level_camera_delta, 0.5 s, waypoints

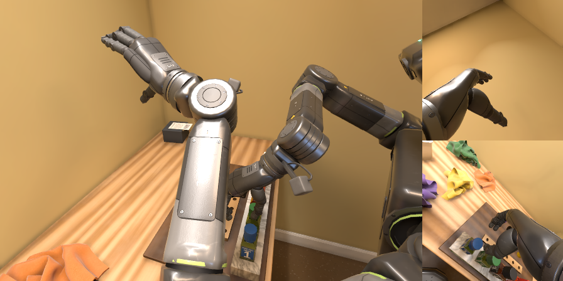R 62 397 349, 0 100 0, -99 0 14, 42, tips 15 19 124, 24 75 125, 6 75 126, -10 41 66, -22 39 59. L -160 86 448, -74 34 58, 27 94 -21, 96, tips 15 12 123, 21 -106 124, 4 -106 125, -13 -107 122, -28 -104 102. Camera 574, -1 49 87, 100 2 0

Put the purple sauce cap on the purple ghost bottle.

R357567618500480500499t500500500i500501500m500499500r500500500l501500500 L499501501500500500500
